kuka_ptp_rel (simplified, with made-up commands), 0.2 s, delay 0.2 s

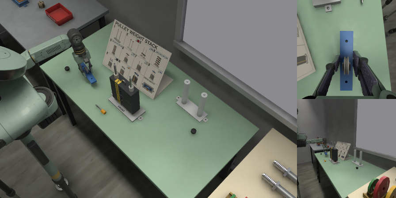R joints -93 83 85 108 83 95 84, 592 251 72, -3 -20 -98, -98 17 0, 35. Torso joints 617. Base. Camera 82 -828 1418, 39 42 -82, 72 -69 -1

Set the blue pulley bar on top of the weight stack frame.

PTP_REL {A1 1.69, A2 2.47, A3 -3.83, A4 4.80, A5 -4.69, A6 0.53, A7 -8.57}
GRIP(0.0)
